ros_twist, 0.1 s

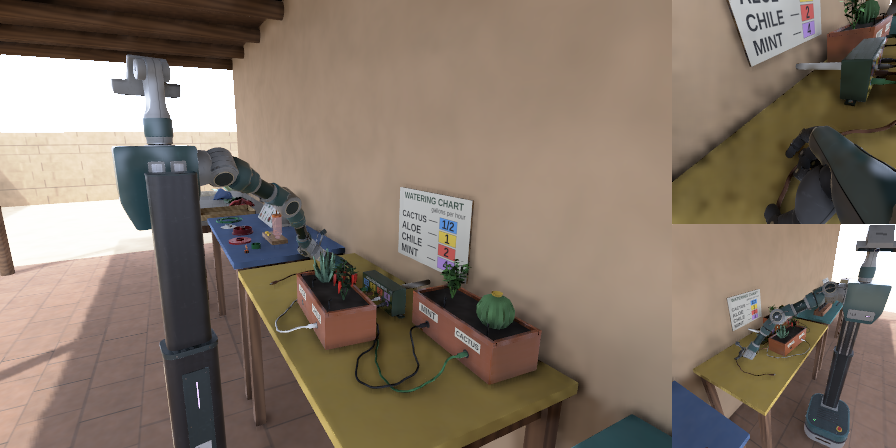R 250 -781 23, 16 -72 -67, -98 -21 -1, 42, tips 15 8 117, 15 86 118, 7 43 74, -10 40 66, -22 39 59. Base. Camera -1113 142 626, 82 -52 -23, -54 -84 -1

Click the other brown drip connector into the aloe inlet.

twist: {linear: {x: 0.000, y: 0.009, z: 0.046}, angular: {x: 0.00, y: 0.00, z: 0.00}}
gripper: {position: 0.042}
thumb: {thumb_x: 0.000, thumb_y: 0.000, thumb_z: 0.000}
index: {index_x: 0.000, index_y: 0.000, index_z: 0.000}
middle: {middle_x: 0.000, middle_y: 0.000, middle_z: 0.000}
ring: {ring_x: 0.000, ring_y: 0.000, ring_z: 0.000}
little: {little_x: 0.000, little_y: 0.000, little_z: 0.000}
cmd_vel: {linear: {x: 0.000, y: 0.000}, angular: {z: 0.00}}
